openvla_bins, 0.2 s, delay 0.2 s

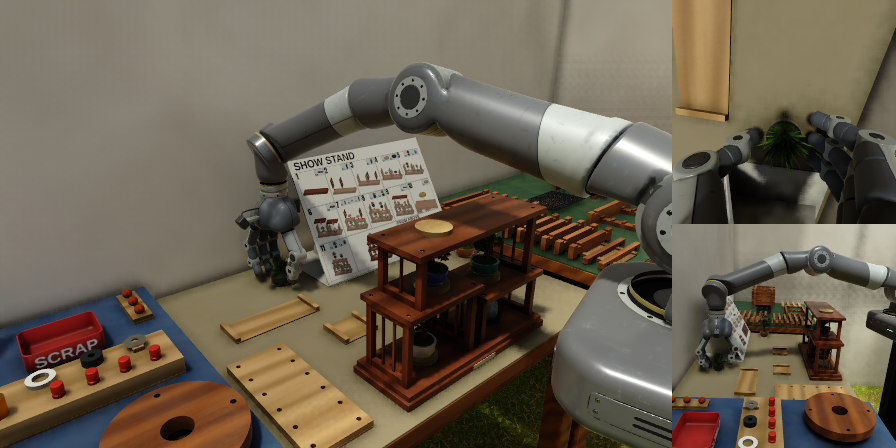R -129 101 1122, 3 94 35, -70 -23 68, 65, tips 0 -45 176, 30 43 178, 0 43 178, -30 43 178. Base. Camera 524, -3 -94 -35

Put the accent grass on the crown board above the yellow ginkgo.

128 130 128 128 128 128 91 128 129 128 128 128 128 128 127 127 128 128 128 128 128 128
